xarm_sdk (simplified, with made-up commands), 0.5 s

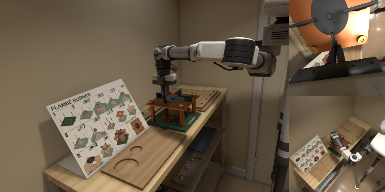R 629 226 161, 0 0 -100, -100 0 0, 5. Base. Camera 176 1033 482, 56 -77 -31, -82 -56 -10
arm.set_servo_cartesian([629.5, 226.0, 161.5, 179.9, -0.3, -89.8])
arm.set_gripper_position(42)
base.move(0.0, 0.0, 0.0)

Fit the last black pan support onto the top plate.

arm.set_servo_cartesian([629.9, 225.2, 139.1, 179.9, -0.4, -89.9])
arm.set_gripper_position(3)
base.move(0.1, 0.0, 0.0)
